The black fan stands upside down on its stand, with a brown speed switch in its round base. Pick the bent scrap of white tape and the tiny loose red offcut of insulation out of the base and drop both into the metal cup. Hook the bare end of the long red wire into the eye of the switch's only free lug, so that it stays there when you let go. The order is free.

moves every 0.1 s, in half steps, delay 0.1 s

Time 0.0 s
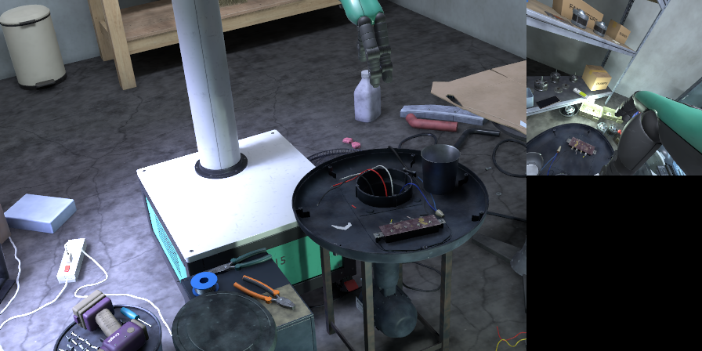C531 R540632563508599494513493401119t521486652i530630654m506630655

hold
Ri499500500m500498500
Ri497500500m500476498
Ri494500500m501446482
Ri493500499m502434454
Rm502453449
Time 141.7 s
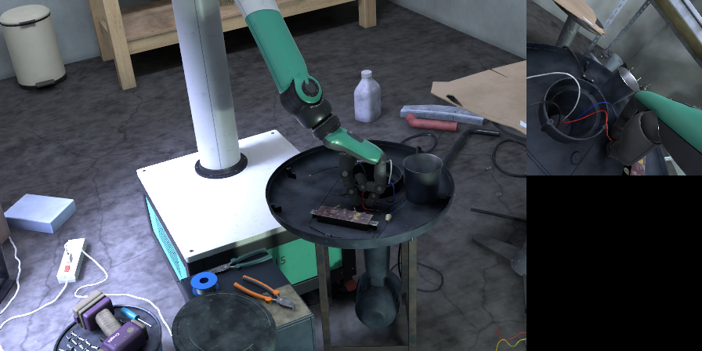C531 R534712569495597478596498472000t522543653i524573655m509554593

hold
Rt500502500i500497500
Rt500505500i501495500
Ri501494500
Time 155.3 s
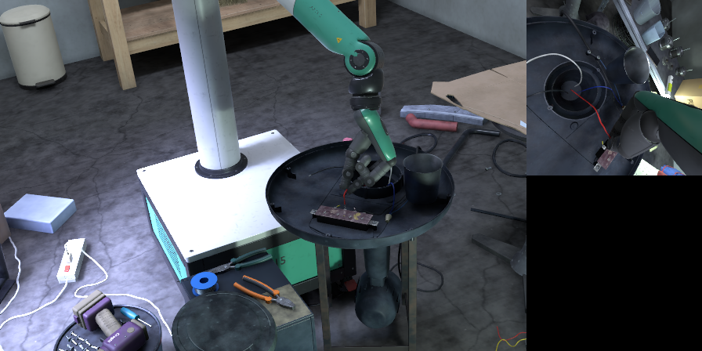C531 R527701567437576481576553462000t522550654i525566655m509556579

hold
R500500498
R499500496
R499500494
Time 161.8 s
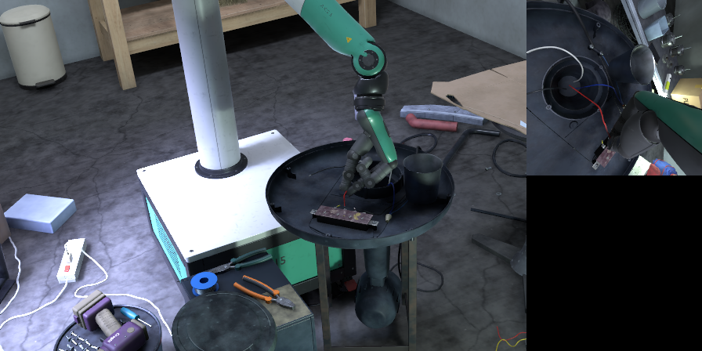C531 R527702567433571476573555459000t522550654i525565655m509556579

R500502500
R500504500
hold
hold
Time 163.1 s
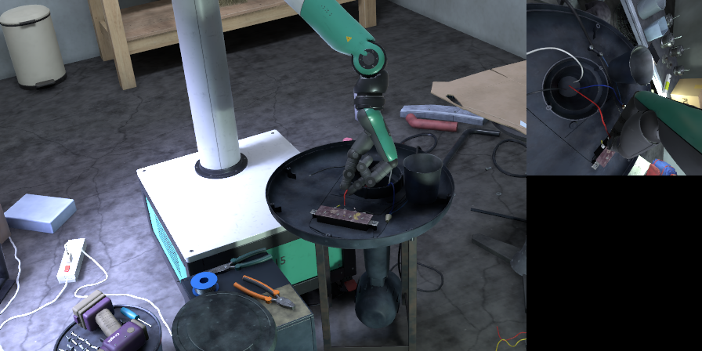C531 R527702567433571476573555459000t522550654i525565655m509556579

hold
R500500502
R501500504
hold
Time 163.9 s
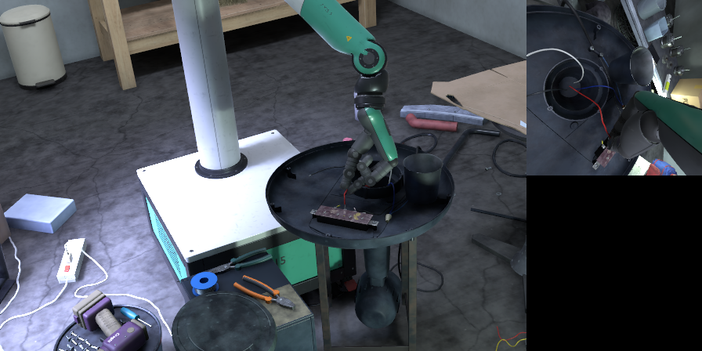C531 R527702567433571476573555459000t522550654i525565655m509556579

R500504500
hold
hold
R500500498
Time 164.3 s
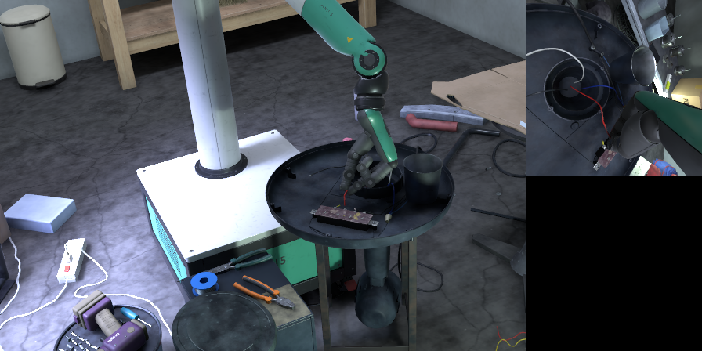C531 R527702567433570476573555459000t522550654i525565655m509556579

hold
R500500498
hold
hold
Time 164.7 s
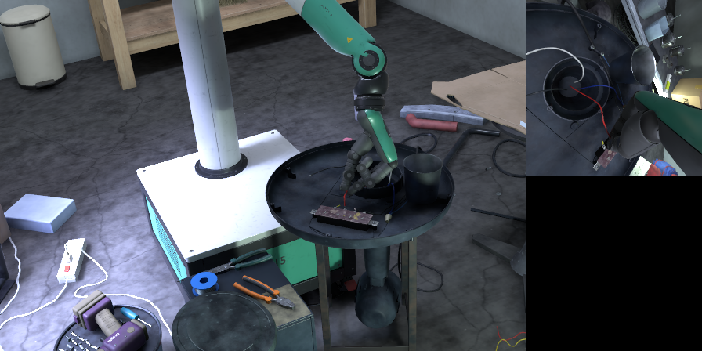C531 R527702567433571476573555459000t522550654i525565655m509556579

hold
hold
R500500498
hold
hold
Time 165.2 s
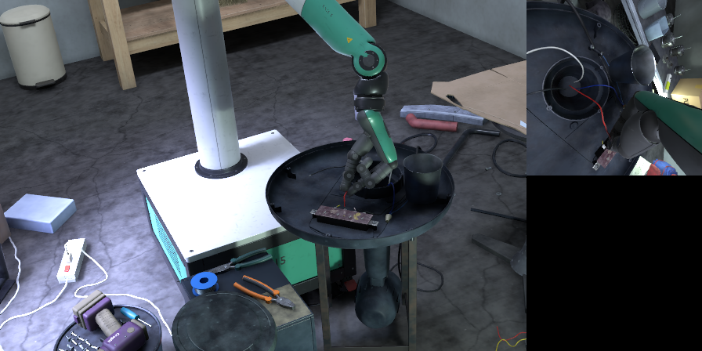C531 R527702567433571476573555459000t522550654i525565655m509556579

hold
hold
R500500498
hold
hold
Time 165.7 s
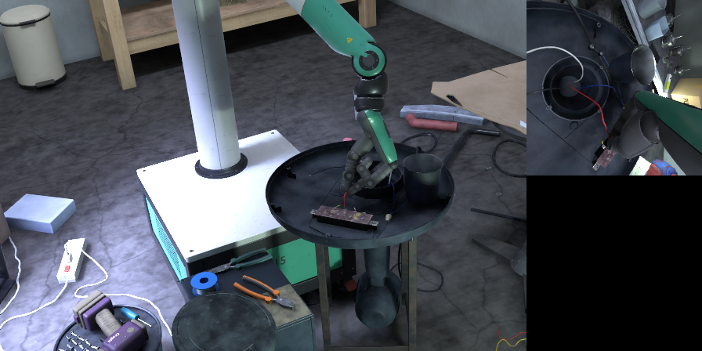C531 R527703567433571476573555459000t522550654i525565655m509556579

hold
hold
R500502502
hold
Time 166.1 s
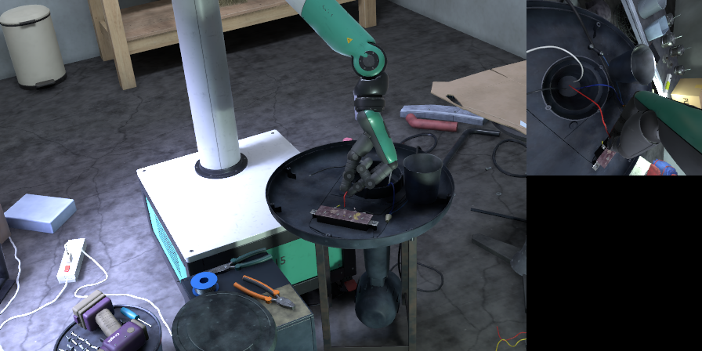C531 R527703567433571476573555459000t522550654i525565655m509556579

R502500500
hold
hold
R498502500
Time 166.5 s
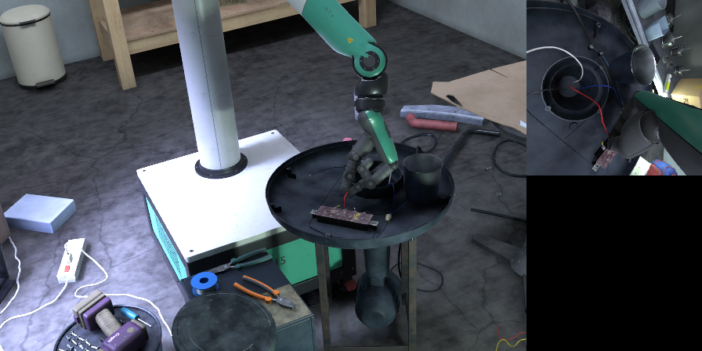C531 R527703567433571476573555459000t522550654i525565655m509556579

hold
hold
R500500502
hold
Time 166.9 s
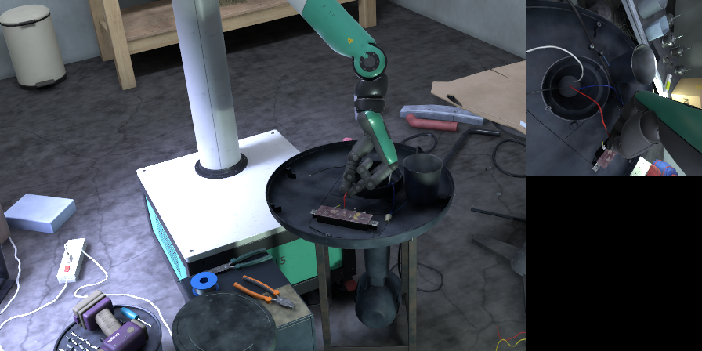C531 R527703567433571476573555459000t522550654i525565655m509556579

hold
R500498500
R500494500
R500492500
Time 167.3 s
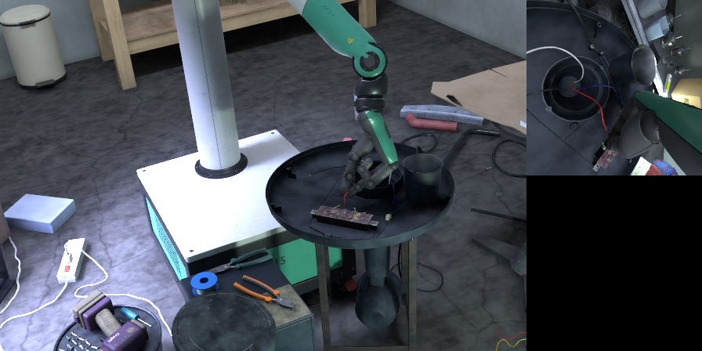C531 R527703567433571476573555459000t522550654i525565655m509556579

R500492498
hold
hold
hold
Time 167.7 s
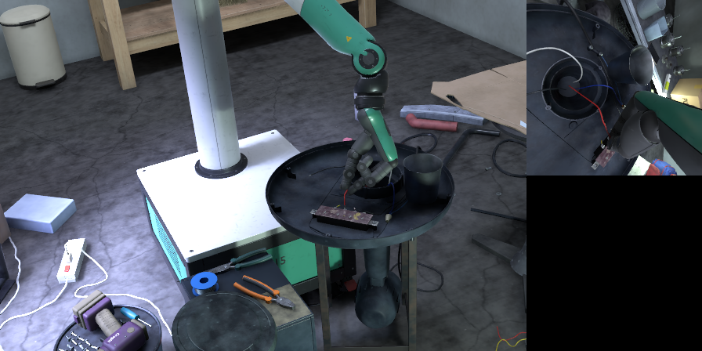C531 R527702567433571476573555459000t522550654i525565655m509556579

hold
hold
R500502500
hold
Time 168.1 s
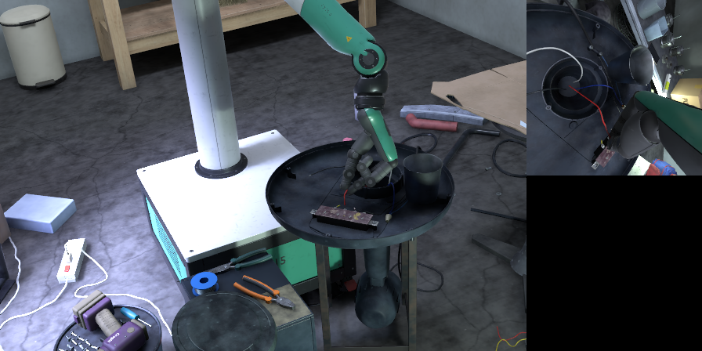C531 R527702567433571476573555459000t522550654i525565655m509556579

R500502500
hold
hold
hold
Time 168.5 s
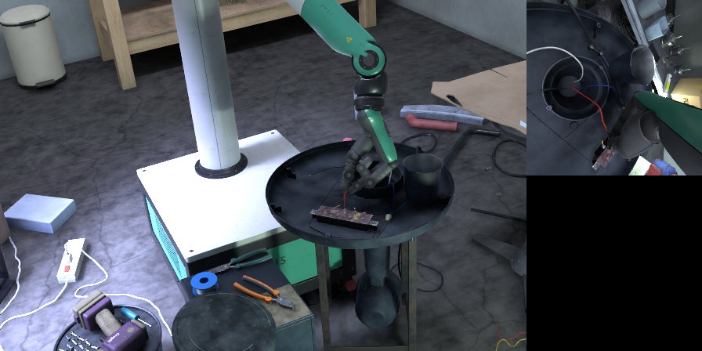C531 R527702567433571476573555459000t522550654i525565655m509556579

R500502500
hold
R500502500
hold
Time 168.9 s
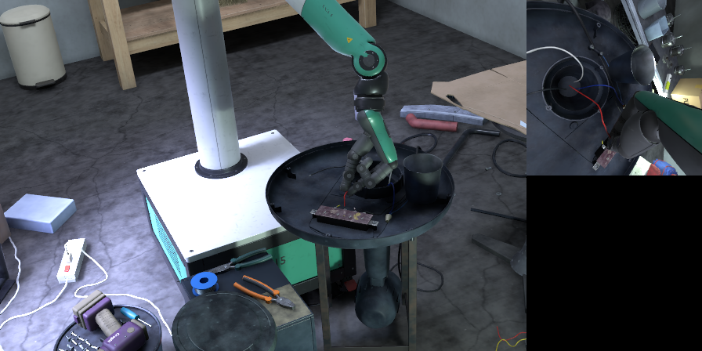C531 R527702567433571476573555459000t522550654i525565655m509556579

hold
hold
R500502500
R500504500
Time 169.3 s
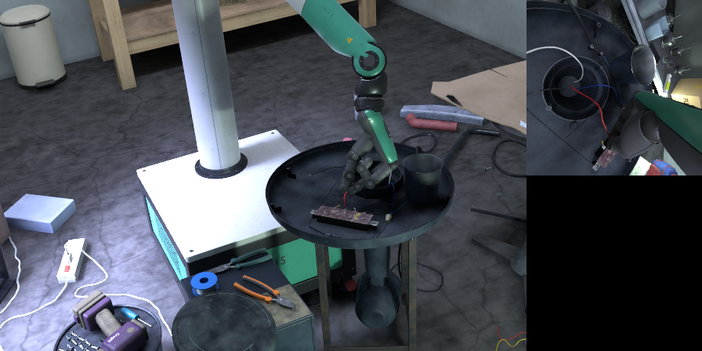C531 R527703567433571476573555459000t522550654i525565655m509556579

hold
hold
hold
R498502499
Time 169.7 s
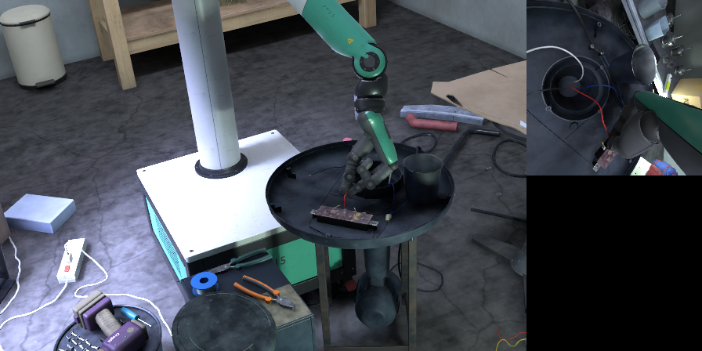C531 R527703567433571476573555459000t522550654i525565655m509556579

R498504499
hold
R502500500
hold
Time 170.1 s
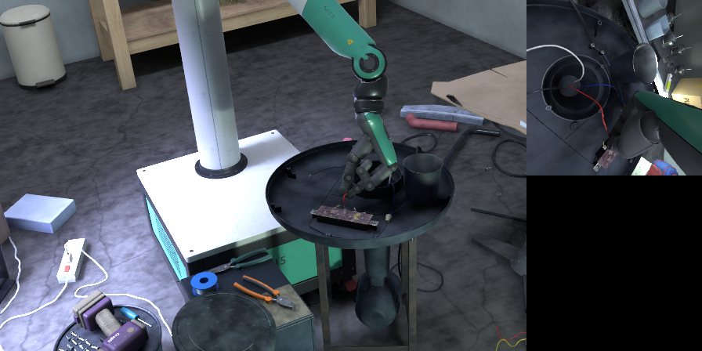C531 R527704567433571476573555459000t522550654i525565655m509556579

hold
R500500498502502493500t500510497i502490497
R498500499503504487500t500509497i501492497
R496498499502504485500t500508498
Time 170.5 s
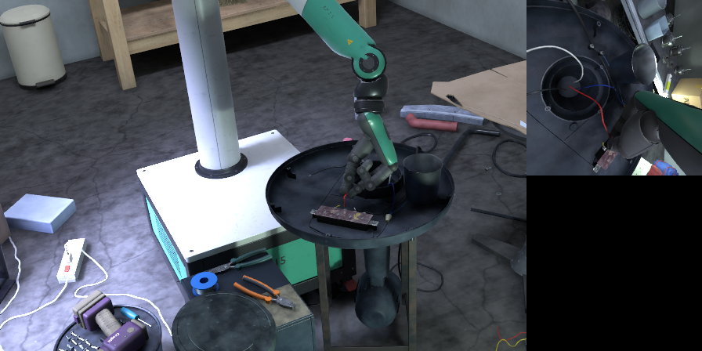C531 R527704566435572477574553459000t522550654i525565655m509556579

R498498499504504484500i501493498m500500501
R498498499505504486500m500499502
R495498497503506487500m500499503
R498498499502506485500i501493498m500499503
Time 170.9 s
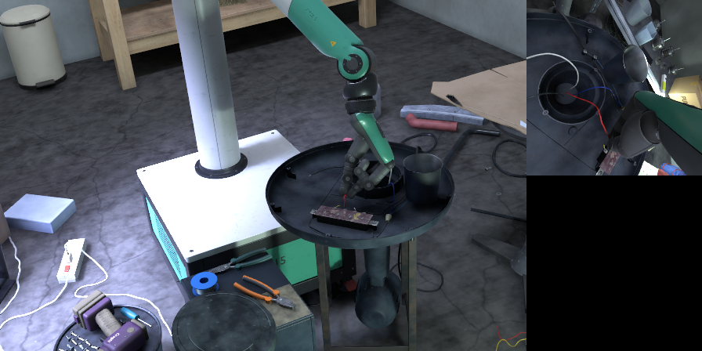C531 R527704566442580481578546458000t522550654i525565655m509556579

R496498499504504484500m500500503
R498498499505504486500
R498500499503504487500i501493498m500500502
R498498499502504485500
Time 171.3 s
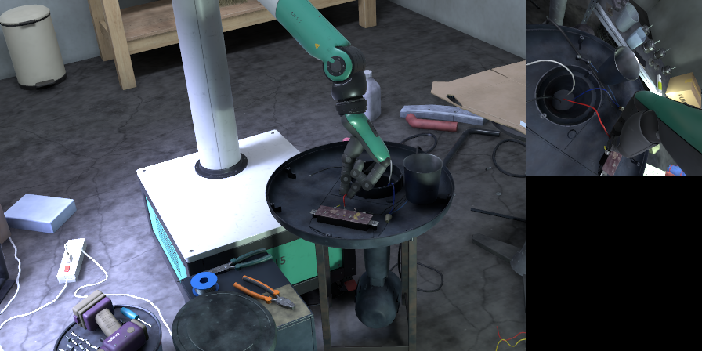C531 R527704566452587486581538456000t522550654i525565655m509555583

R496498499502506485500
R496498499505506486500
R497498497503504487500m500500501
R498500499502502491500
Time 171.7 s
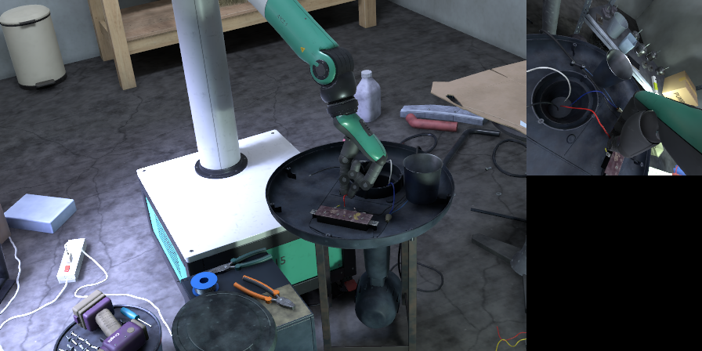C531 R526703566462592490583530453000t522550654i525565655m509555584

hold
hold
hold
R500502500t500507498i501494498
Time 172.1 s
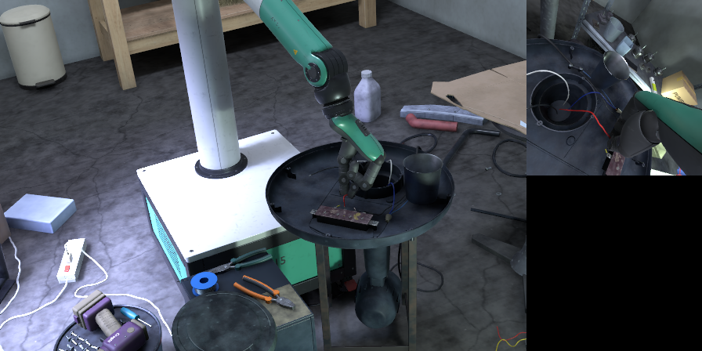C531 R526704566464593491584528453000t522550654i525565655m509555585

Rt500504499i501497499m500500502
R500502500t500498499i499507501m500500505
R500504500t499494499i499508500m500500507
Rt499494499i498510500
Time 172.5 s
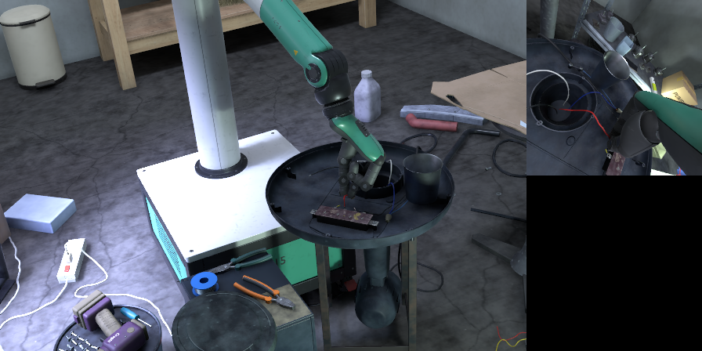C531 R526704566464593491584528453000t522547654i525566655m509554589

Rt500495499i499508498m500500503
Rt500498500i500503500
hold
hold
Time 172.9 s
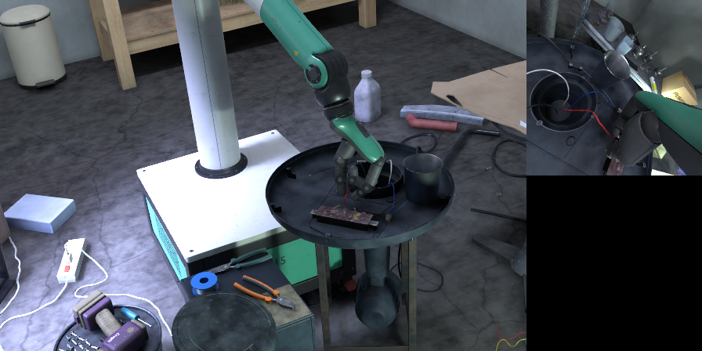C531 R526704566464593491584528453002t521542653i524575655m509554593

hold
hold
hold
hold
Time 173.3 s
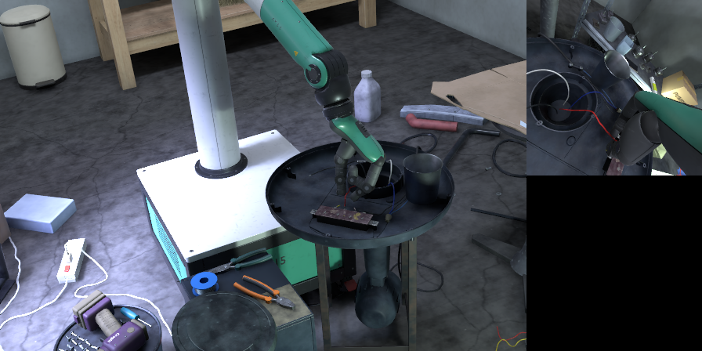C531 R526704566464593491584528453001t521543653i524574655m509554593

R497498497501502496500
R497498495501502489500
R494498493501502487500
R496498493501504489500
